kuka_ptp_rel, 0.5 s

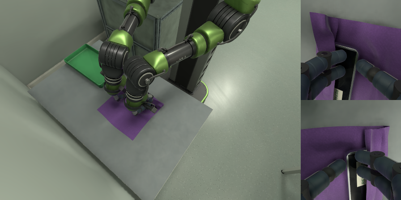R joints -24 15 76 -8 -73 -154, 498 -27 23, -37 0 -93, -93 0 37, 12, tips 0 -15 146, 12 14 146, -12 14 146. L joints -18 12 79 -6 -73 -161, 501 76 23, -36 0 -93, 93 -1 -36, 12, tips 0 15 145, 12 -14 146, -12 -14 146. Torso joints 705. Base. Camera 730 287 619, -39 -30 -87, -62 78 0

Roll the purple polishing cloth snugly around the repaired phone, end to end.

R: PTP_REL {A1 -0.28, A2 -0.88, A3 1.29, A4 -0.07, A5 -0.44, A6 0.23}
R: GRIP(12.3)
L: PTP_REL {A1 -0.33, A2 -1.20, A3 1.67, A4 -0.09, A5 -0.51, A6 0.29}
L: GRIP(11.9)
